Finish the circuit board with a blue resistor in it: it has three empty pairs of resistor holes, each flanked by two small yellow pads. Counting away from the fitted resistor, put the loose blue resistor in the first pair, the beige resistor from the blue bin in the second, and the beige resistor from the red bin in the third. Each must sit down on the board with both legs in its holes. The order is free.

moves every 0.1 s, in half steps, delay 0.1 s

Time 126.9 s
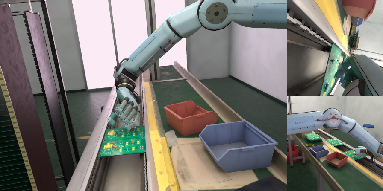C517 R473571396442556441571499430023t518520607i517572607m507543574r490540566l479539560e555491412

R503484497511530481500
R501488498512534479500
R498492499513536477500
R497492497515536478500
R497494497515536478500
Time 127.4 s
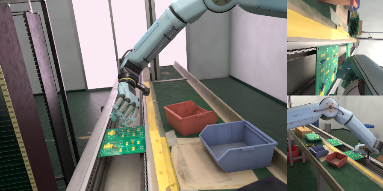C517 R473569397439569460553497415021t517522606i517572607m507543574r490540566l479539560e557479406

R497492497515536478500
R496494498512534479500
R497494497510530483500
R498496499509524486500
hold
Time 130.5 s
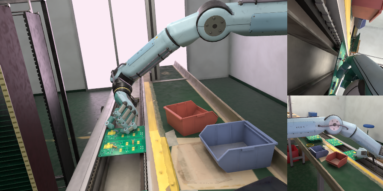C517 R471575396445555437575500434021t516522606i517572607m507543574r490540566l479539560e555499414

Rt501503500i500497500
Rt501505500i500495500
hold
Ri500496500
Ri500496500
Rt501501500i500495500
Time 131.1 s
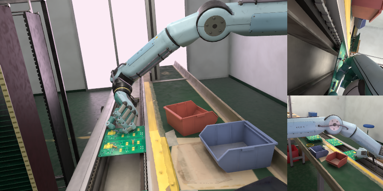C517 R471575396445555437575500434013t516527606i517567607m507543574r490540566l479539560e555499414

Rt501502500
Rt501503500i500495500
Rt501504500i501495500
Rt501504500
Ri501495500
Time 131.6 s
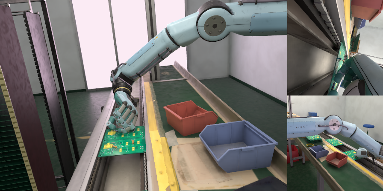C517 R471575396445555437575500434007t517530606i518561608m507543574r490540566l479539560e555499414

Rt500499500i500499500
R501500498t501502498i501496498m500500499r500501499l500500498
Rt501505497i501494496m500500497r500500497
Rt501506497l501500497
Rm500500497r500500497
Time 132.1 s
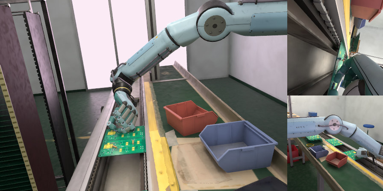C517 R471575396445555437575500434006t517531606i518561608m507543572r490540564l479539558e555499414

Ri501493496m500500497r500500497l501501497
Rm500500497
Rm500500497r500500497l500500498
Rm500500497r500501497l500500498
hold
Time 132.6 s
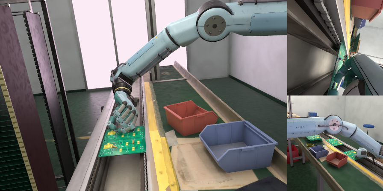C517 R471575396445555437575500434006t517532606i518561608m507543568r490540560l479540555e555499414

R503498499m500500497r500501498l500501498
R503496499
R503492499
R501486498m500501498r500501499l500501498
R502482496502502496500t500502498i501494497
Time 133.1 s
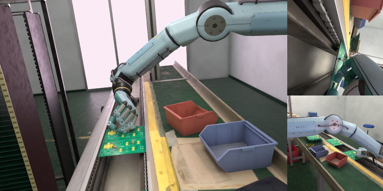C517 R471575396445555437575500434006t518532606i518561608m507544564r490541557l478541552e555499414

R504478495504506491500t500500499i501496498m500501499r500502499l500501499
R505480494508510484500m500500501r500501501l501500501
R508482493511514476500t499500499m500500502l501499502
R509484491513518471500t499501499m500500502
R509486489515520467500
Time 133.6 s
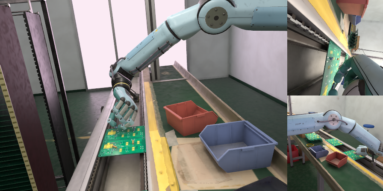C517 R472571396447563443571496429007t518530606i518561608m507544564r490542558l479541552e555494412

R509488489516522465500
R507488490516522465500
R508490488516522465500
R509490491516522465500
R509494489516520465500
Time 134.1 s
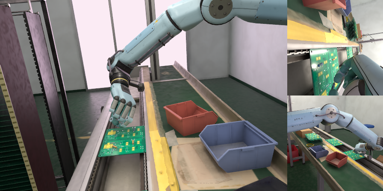C517 R474570394457581459557488418007t517531606i518561608m507545565r490543558l479541553e555487405

R509496489516520465500
R508496488516520465500
R508496488517522464500
R509496491517522464500
R509498489516522465500
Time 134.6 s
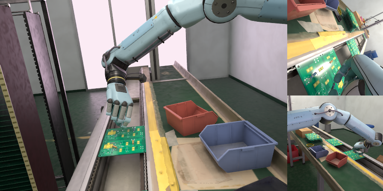C517 R476570393475594475540486409007t517531606i518561608m507545565r490543558l479541553e555486399

R509498489516522465500
R509498489516520465500
R509498489517520464500
R507498490516520465500
R509500491518522466500
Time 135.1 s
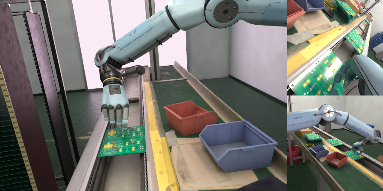C517 R478571391498599489522489403007t517531606i518561608m507545565r490543558l479541553e554489395

R509500491516522465500
R509500491515520467500
R508502493513518471500
R507504494511514476500
R504506495508510484500
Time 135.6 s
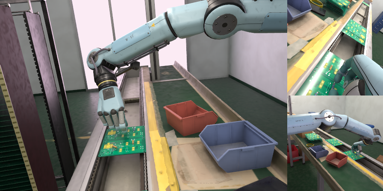C517 R481571390520598499506497400007t517531606i518561608m507545565r490543558l479541553e553496394

R503508497504506491500
R503506499
R503504499
hold
hold
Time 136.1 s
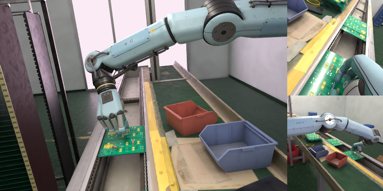C517 R481573390526597500502500400007t517531606i518561608m507545565r490543558l479541553e552500395

hold
R503498497500502500500
R504500495
R504502495
R503504497502502501500
R503504499
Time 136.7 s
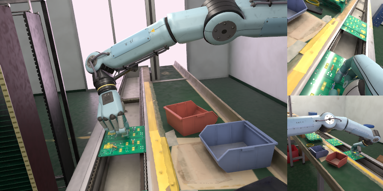C517 R481574389526597500502500400007t517531606i518561608m507545565r490543558l479541553e552500394

hold
hold
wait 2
R502498501
R502500501
hold
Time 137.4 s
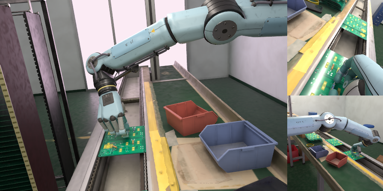C517 R481575389526597501501500400007t517531606i518561608m507545565r490543558l479541553e552499394

R503500499
R503500499
hold
hold
hold
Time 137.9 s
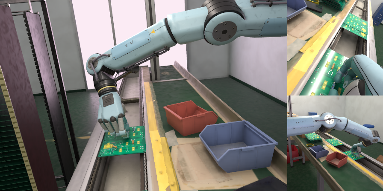C517 R481575389526597501501500400007t517531606i518561608m507545565r490543558l479541553e552500394

R501498498
hold
hold
R502498501
hold
hold
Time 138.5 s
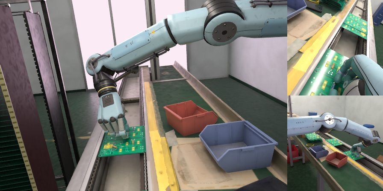C517 R481576389526597501501500400007t517531606i518561608m507545565r490543558l479541553e552500394

R503498499
hold
hold
hold
hold
R502498501
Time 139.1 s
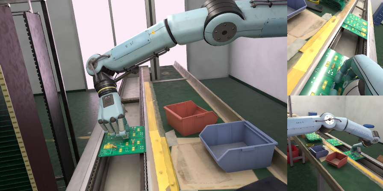C517 R481576389526597501501500400007t517531606i518560608m507545565r490543558l479541553e552500394

R502500501
hold
R503502499
hold
hold
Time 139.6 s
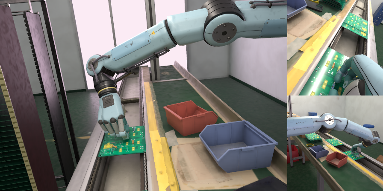C517 R481576389526597501501500400007t517531606i518561608m507545565r490543558l479541553e552501394

hold
Ri500498500m500500501r500500501
Rt500501500i500499500r500500501
Rt500499500i500501500m500500499r500500499
Rm500500499r500500499
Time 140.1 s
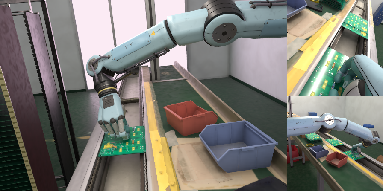C517 R481576389526597501501500400007t517531606i518561608m507545566r490542559l479541553e552501394

Rt500498500
Rt500498500i500502500
Rt500496500i500504500
Rt500496500
Ri499504500m500500502r500499502l500500501
